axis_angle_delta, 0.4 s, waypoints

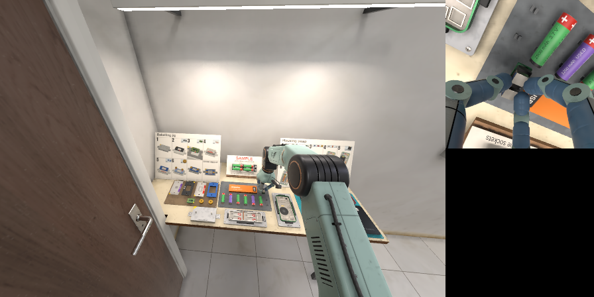R 627 2 49, 0 3 -100, 2 100 3, 12, tips 0 -18 146, 10 8 144, -9 8 144. Base. Camera 59 213 737, 81 2 -59, 3 -100 0

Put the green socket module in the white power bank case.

position: -8.7 2.3 1.1; rotation: 0.97 0.00 -0.24 4.2; gripper: 0.0; thumb: 0.0 0.8 -0.4; index: 0.0 -0.7 -0.2; middle: 0.0 -0.7 -0.2
